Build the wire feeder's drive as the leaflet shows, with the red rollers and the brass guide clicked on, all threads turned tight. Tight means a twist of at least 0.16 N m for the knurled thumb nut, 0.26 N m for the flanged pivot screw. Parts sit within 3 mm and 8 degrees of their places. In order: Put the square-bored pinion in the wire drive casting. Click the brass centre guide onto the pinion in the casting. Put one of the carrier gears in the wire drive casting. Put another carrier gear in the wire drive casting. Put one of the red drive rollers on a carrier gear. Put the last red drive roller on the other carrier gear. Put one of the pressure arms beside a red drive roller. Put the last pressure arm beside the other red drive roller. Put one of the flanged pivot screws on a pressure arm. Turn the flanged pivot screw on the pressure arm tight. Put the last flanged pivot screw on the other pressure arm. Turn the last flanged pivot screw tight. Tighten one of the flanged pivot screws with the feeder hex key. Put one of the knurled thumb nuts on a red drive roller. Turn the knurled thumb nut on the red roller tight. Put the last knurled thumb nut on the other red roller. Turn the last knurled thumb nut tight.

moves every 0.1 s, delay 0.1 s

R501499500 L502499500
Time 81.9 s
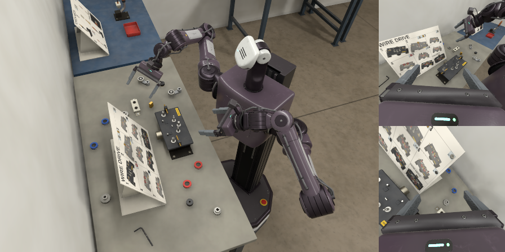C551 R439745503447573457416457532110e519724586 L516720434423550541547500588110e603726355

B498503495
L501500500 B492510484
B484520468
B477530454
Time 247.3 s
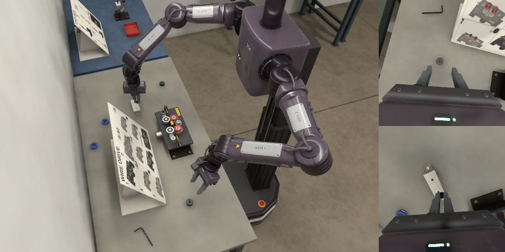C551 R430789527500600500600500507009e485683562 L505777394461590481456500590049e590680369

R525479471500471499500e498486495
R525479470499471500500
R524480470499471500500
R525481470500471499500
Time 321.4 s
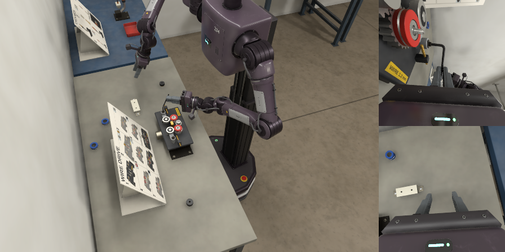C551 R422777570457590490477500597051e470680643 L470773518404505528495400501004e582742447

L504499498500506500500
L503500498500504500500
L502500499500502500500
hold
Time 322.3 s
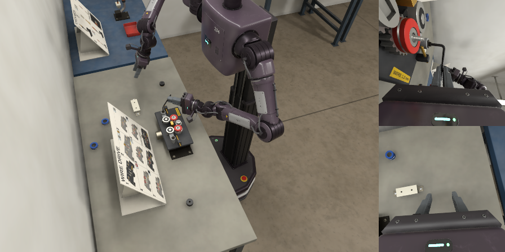C551 R422777570457590490477500597051e470680643 L472773518408505539495400502004e581737439

L504500498500506500500
L504500498500505500500
hold
hold
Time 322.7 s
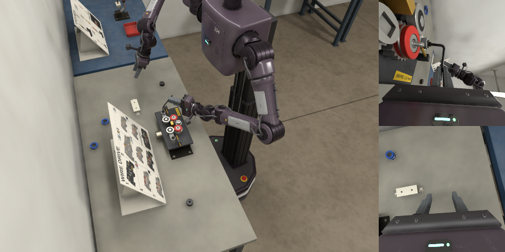C551 R422777570457590490477500597051e471680643 L473773517413505548495400502004e580734435

hold
L502499498500502500500
L503499498500505500500
L504499497500506500500
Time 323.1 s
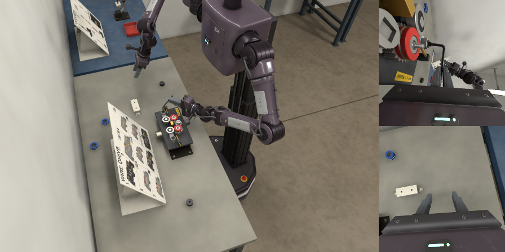C551 R422777570457590490477500597051e471680643 L473773517414505551496400502004e580734434

L504499497500507500500
L504500497500506501500
L504500498500504501500
L502500498500502500500
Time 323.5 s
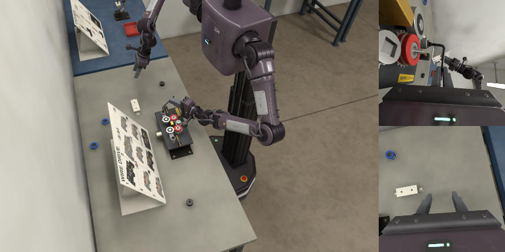C551 R422777570457590490477500597051e471680643 L475773516419504559496400502004e579731430

hold
hold
L502500498499502500500
L503500497499505500500
L504499497500507500500
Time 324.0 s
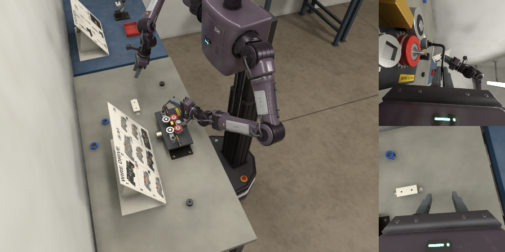C551 R422777570457590490477500597051e471680643 L475773516421505561496400503004e578730429

L504499497500507500500
L504499497500506500500
L504499497500505501500
hold
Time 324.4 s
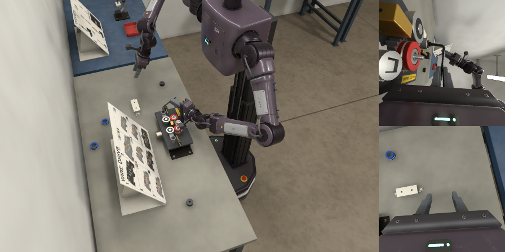C551 R422777570457590490477500597051e471680643 L476773515428505569496400503004e577727426

hold
L502499499500500500500
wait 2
L502499498500502500500
L503499497500504500500
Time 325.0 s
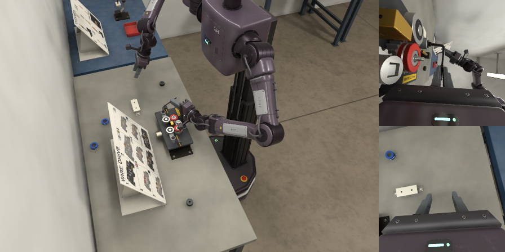C551 R422777570457590490477500597051e471680643 L476773514430505571496400503004e576727425

L504499496500507501500
L504500496500508501500
L504499496500506500500
L503499497500504500500
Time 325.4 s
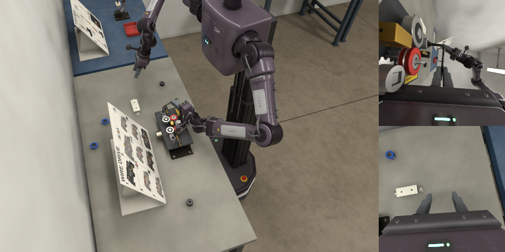C551 R422777570457590490477500597051e471680643 L477773513437505577497400504004e574725423

L503499497500503501500
hold
hold
hold
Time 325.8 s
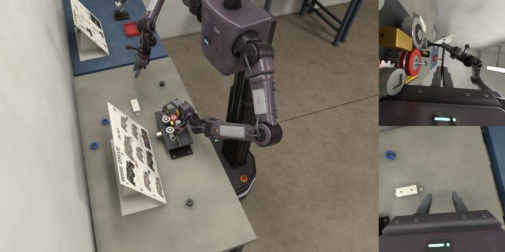C551 R422777570457590490477500597051e471680643 L477773513438505579496400503004e573724423

L502500498500501501500
L501500499499499501500
L500499500500497501500
L499499501500496501500
L499499502500496500500
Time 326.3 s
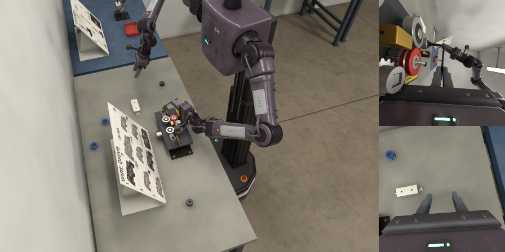C551 R422777570457590490477500597051e471680643 L477773513436505577497400503004e574725423

L499499502500497500500
hold
hold
L500498500
L500495500
